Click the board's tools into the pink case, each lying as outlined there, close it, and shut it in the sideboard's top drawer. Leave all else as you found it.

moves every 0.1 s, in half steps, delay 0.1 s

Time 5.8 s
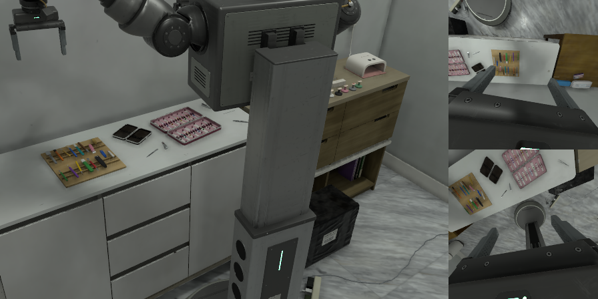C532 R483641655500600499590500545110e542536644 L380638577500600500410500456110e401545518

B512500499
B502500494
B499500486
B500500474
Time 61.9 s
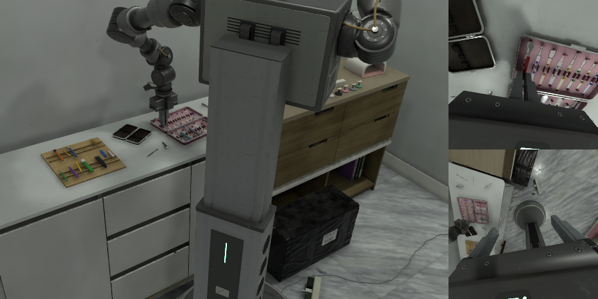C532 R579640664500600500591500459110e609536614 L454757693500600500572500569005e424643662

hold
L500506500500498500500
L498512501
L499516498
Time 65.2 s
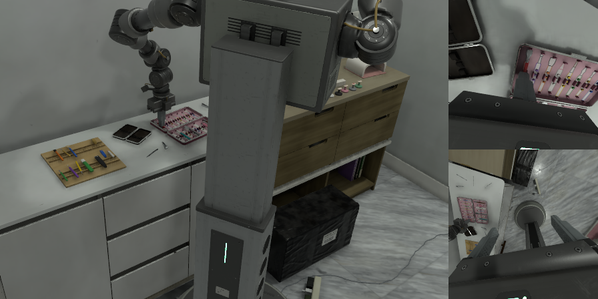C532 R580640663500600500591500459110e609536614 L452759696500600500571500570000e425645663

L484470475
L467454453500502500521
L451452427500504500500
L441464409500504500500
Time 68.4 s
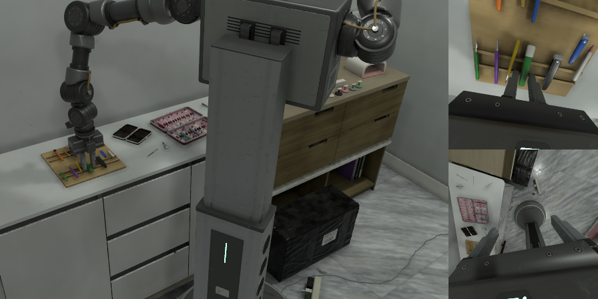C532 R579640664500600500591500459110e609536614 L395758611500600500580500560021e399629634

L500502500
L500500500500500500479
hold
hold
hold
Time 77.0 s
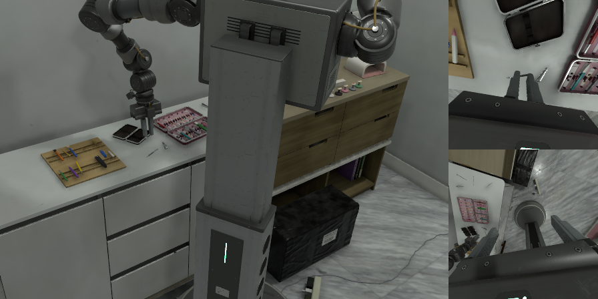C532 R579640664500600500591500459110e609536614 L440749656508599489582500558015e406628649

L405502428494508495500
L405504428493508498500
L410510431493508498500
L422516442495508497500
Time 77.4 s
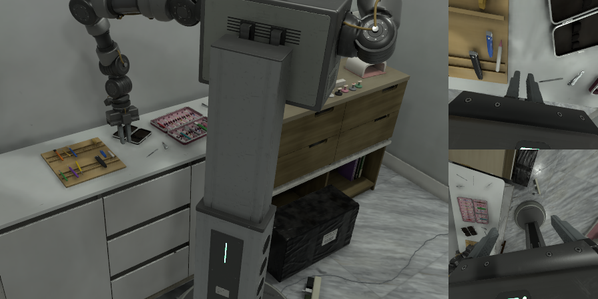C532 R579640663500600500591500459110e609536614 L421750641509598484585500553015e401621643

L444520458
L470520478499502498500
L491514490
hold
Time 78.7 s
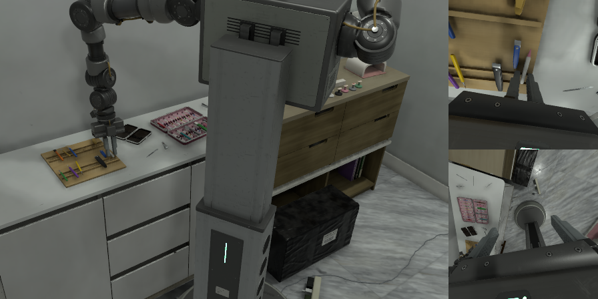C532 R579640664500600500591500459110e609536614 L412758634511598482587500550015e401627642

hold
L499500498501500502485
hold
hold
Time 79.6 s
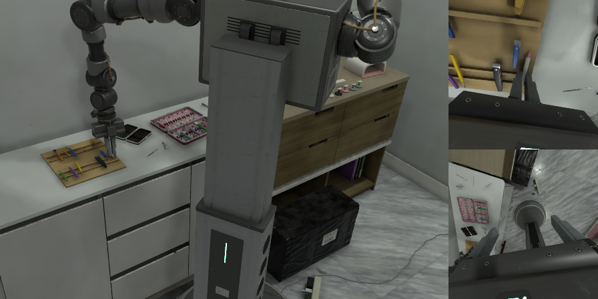C532 R579640664500600500591500459110e609536614 L412757633510598483587500550007e401626642

L543468554504496501500
L561474578505492503500
L568482588505490503500
L574490593506490505500
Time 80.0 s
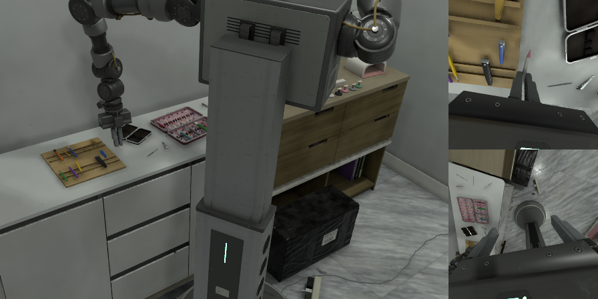C532 R579640663500600500591500459110e609536614 L419751643509598485585500553007e401621644

L575494597506492505500
L574496595506492505500
L574498593506490505500
L574500593506490505500
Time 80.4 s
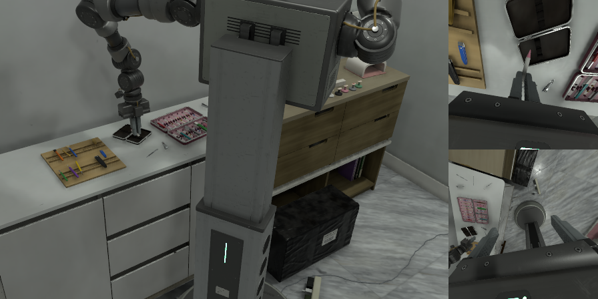C532 R579640664500600500591500459110e609536614 L433750662507599490581500558007e405626649

L575502597506490505500
L574502595508490506500
L574502595508492506500
L572506595506492507500
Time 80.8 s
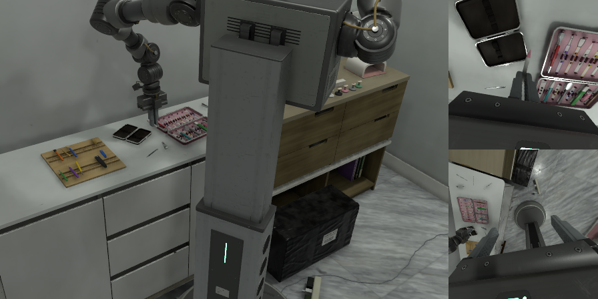C532 R579640664500600500591500459110e609536614 L448750681505600494577500564007e414635656

L571512591506490505500e574538553
L568518586506490505500
L560524576506492505500
L540526549
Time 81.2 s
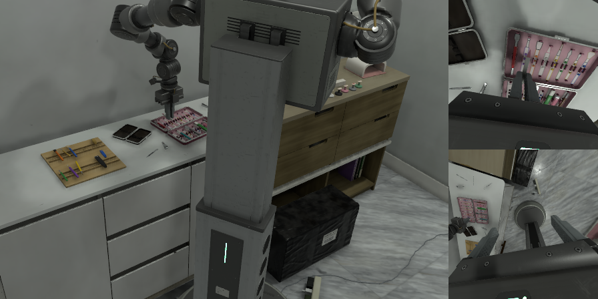C532 R579640664500600500591500459110e609536614 L462752699502600498573500568007e428642667

L520524525503498503500
L505514509
L502506501
L499500498
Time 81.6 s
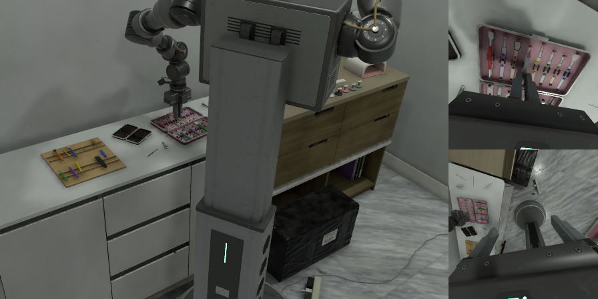C532 R580640664500600500591500459110e609536614 L467757706500600500571500570007e437647670

hold
hold
L500508500
L500514500
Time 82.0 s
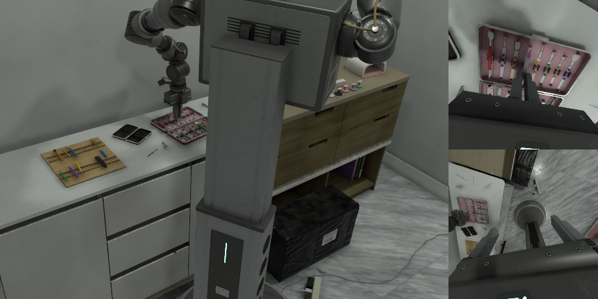C532 R579640664500600500591500459110e609536614 L467757706500600500571500570007e437647670

L502518499
L500514500
L500510500
L500504500500500500510
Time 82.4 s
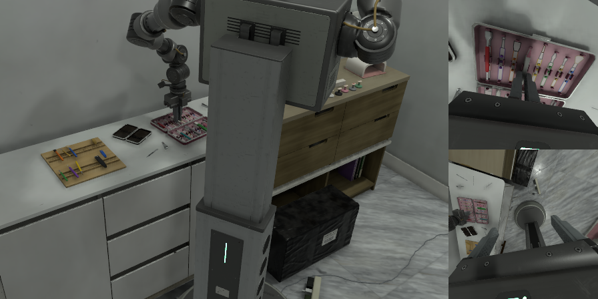C532 R579640664500600500591500459110e609536614 L467760706500600500571500570007e439649670

L500502500500500500505
hold
hold
hold
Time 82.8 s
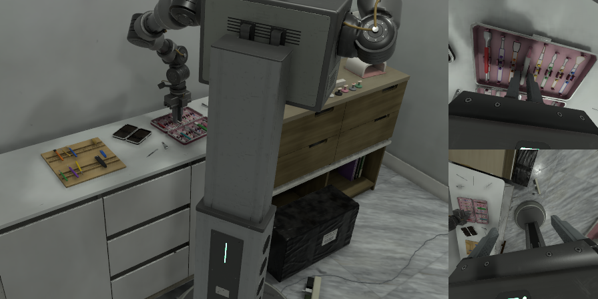C532 R579640663500600500591500459110e609536614 L467760706500600500571500570017e439650670

hold
L502496499
L502486499
L499478502
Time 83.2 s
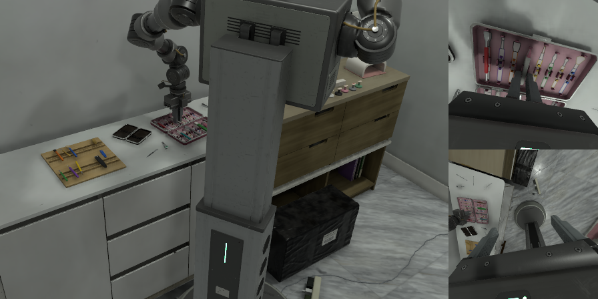C532 R579640664500600500591500459110e609536614 L467760706500600500571500570012e439650670

L490484509
L486494515
L489500512
hold
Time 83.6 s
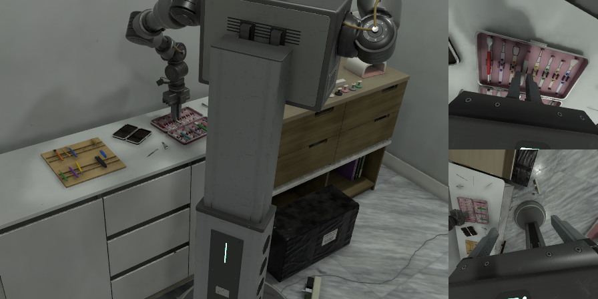C532 R579640663500600500591500459110e609536614 L465757708500600500571500570012e438648671

L500500500
L499500498500500500488
hold
hold
hold
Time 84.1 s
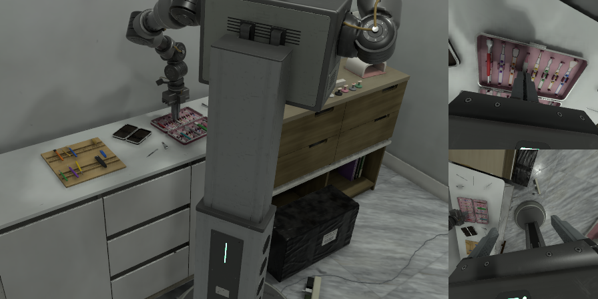C532 R579640664500600500591500459110e609536614 L465758708500600500571500570000e438648671

hold
L500506500
L500514500
L502520499
L500520500
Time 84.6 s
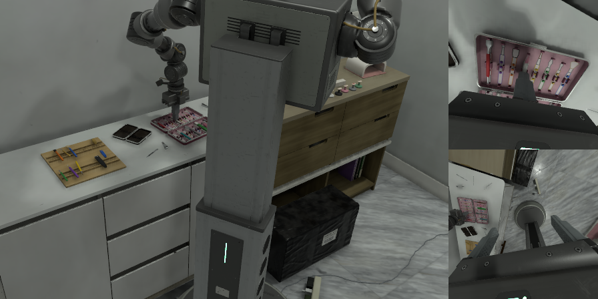C532 R579640664500600500591500459110e609536614 L465759709500600500571500570000e439649671

hold
L500520500
hold
hold
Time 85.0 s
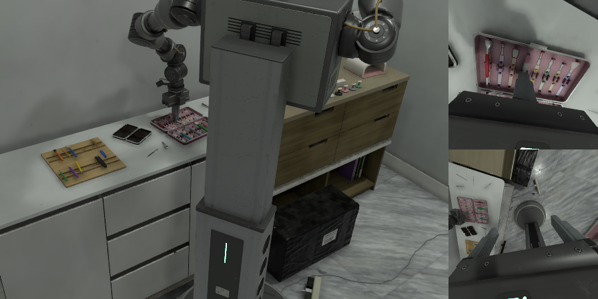C532 R580640663500600500591500459110e609536614 L465759709500600500571500570000e440649671

hold
L500508500
L497494497
L486476481500502500500
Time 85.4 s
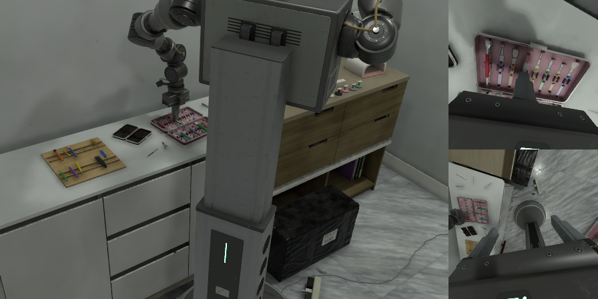C532 R580640663500600500591500459110e609536614 L465759709500600500571500570000e440649671

L468458462500502500517
L449456436500504500500
L437464421500506500500
L428478413499506498500
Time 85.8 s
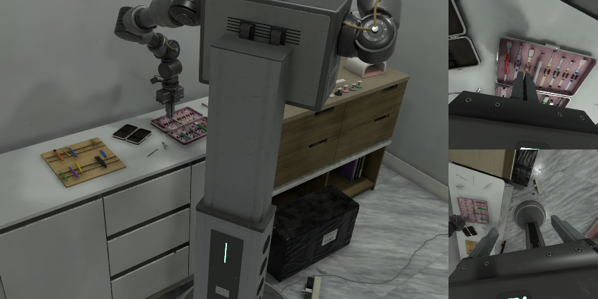C532 R580640664500600500591500459110e609536614 L458752700499600500573500568011e429643667

L429486415499506498500
L429494415499506498500
L429496415500506500500
L427498411500506500500
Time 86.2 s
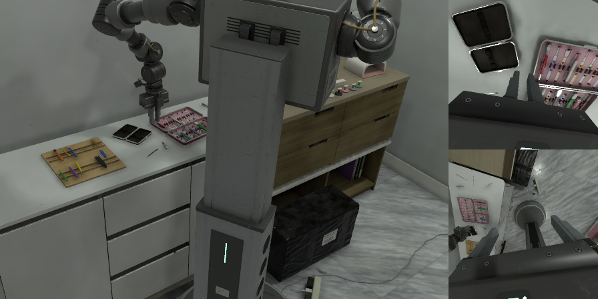C532 R579640664500600500591500459110e609536614 L444750683500600500576500565017e414635657

L429498411500506500500
L427500411500506500500
L428500413500506500500
L426502414499506498500
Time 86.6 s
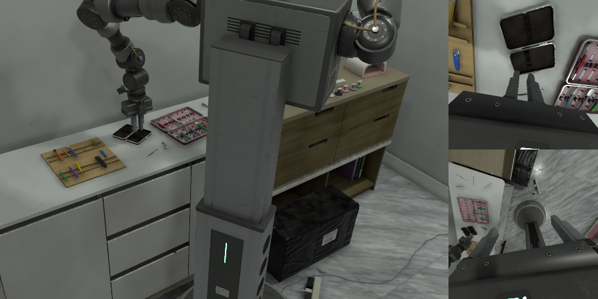C532 R579640663500600500591500459110e609536614 L429750665499600500578500562017e405626648

L428504413499506498500
L430506414500506500500
L430510412500506500500
L435516421500506500500
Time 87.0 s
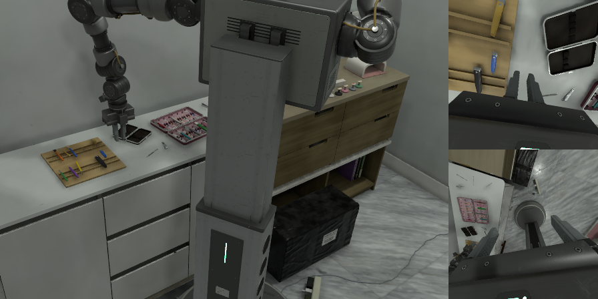C532 R579640664500600500591500459110e609536614 L415751647500600500581500559017e400620643

L442522432
L463524455500502500500
L480522477
L496514493
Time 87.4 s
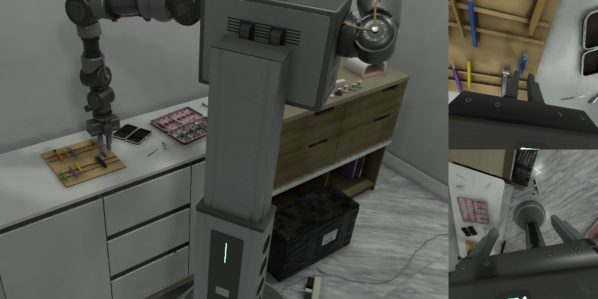C532 R579640663500600500591500459110e609536614 L405755636500600500582500557017e399622639

hold
hold
hold
L500500500
L500506500500502500500
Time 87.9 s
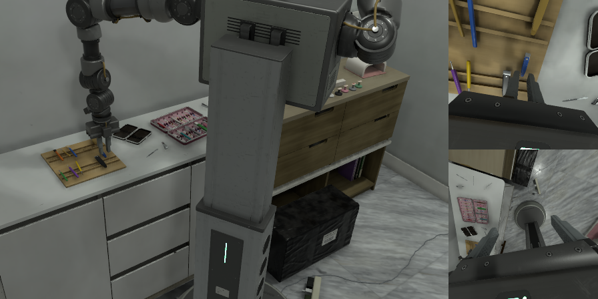C532 R579640664500600500591500459110e609536614 L405756635500600500582500557017e399624639

L499514498500504500500
L499518498500504500500
L499518498
L500512500e506512505
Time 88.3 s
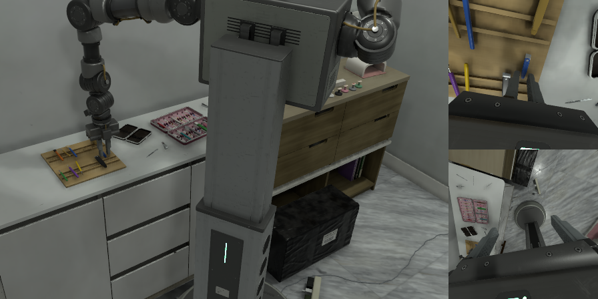C532 R579640664500600500591500459110e609536614 L405759635500600500584500555017e400626639

L502506499e507510508
L500502500e503504503
hold
L499500498
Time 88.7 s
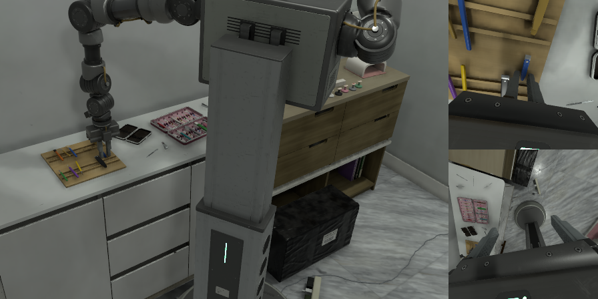C532 R579640664500600500591500459110e609536614 L405760635500600500584500555017e401628640

hold
L502500499500500500483
hold
L500500500
hold
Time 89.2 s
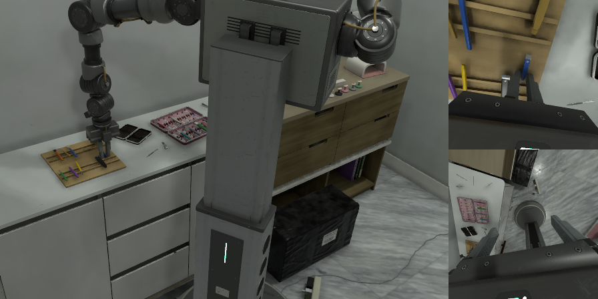C532 R579640664500600500591500459110e609536614 L405760635500600500584500555009e401628640

hold
hold
L502492499
L502480499
L516468510
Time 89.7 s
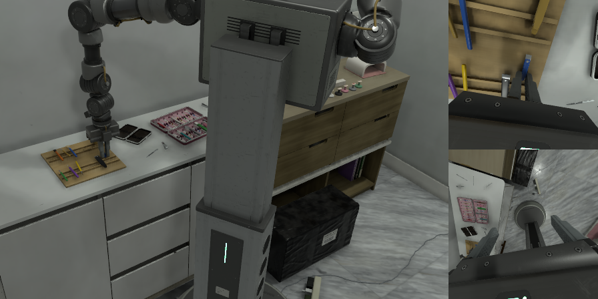C532 R579640664500600500591500459110e609536614 L405759635500600500584500555009e401627640

L542462527500498500500
L570462544500496500500
L589468555500494500500
L599478560500494500500
